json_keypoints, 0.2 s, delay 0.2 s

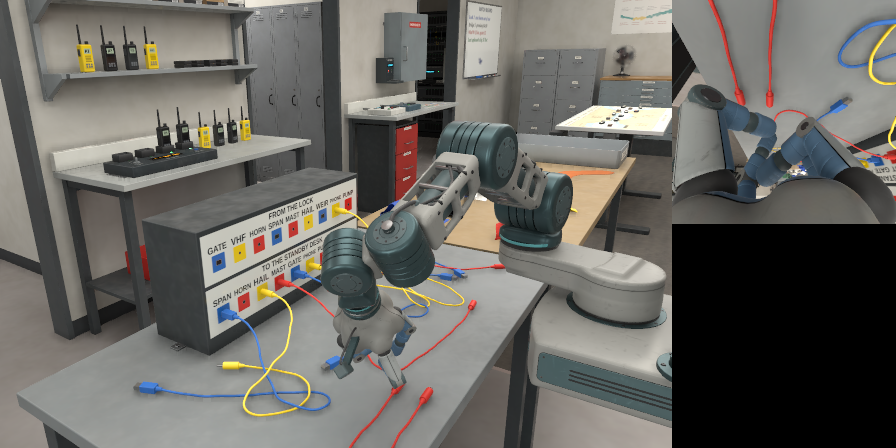R 374 283 77, 9 -51 -86, 79 -48 37, 34, tips 0 -25 127, -23 0 98, 0 28 157, -28 0 157. Base. Camera -8 963 571, 54 -78 -31, -83 -56 -2
{"arm": {"points": [363.1, 343.6, 179.7, 352.5, 295.9, 66.8, 395.4, 269.7, 86.8], "thumb": [0.0, -24.6, 127.0], "index": [-23.4, 0.0, 98.5], "middle": [0.0, 28.4, 157.3], "ring": [-28.2, 0.0, 157.5]}, "base": [0.0, 0.0, 0.000]}

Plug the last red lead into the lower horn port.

{"arm": {"points": [348.8, 340.4, 163.5, 331.8, 294.2, 50.8, 371.4, 263.3, 70.4], "index": [-23.4, 0.0, 98.4], "middle": [0.0, 28.5, 157.4], "ring": [-28.1, 0.0, 157.5]}, "base": [-0.1, 0.0, 0.000]}
